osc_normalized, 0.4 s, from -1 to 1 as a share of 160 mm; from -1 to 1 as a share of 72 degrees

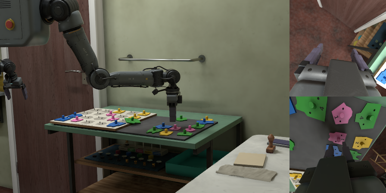R 340 -640 63, 0 0 -100, -98 -20 0, 30. L 437 330 130, 42 9 -91, 20 -98 0, 94. Base. Camera -1615 -1204 503, 93 34 -16, 34 -94 -3

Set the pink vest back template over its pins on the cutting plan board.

[-0.013, -0.068, -0.054, 0.004, 0.000, -0.048, 0.36, 0.000, 0.000, 0.000, 0.000, 0.000, 0.000, -0.99, 0.000, 0.000, 0.000]
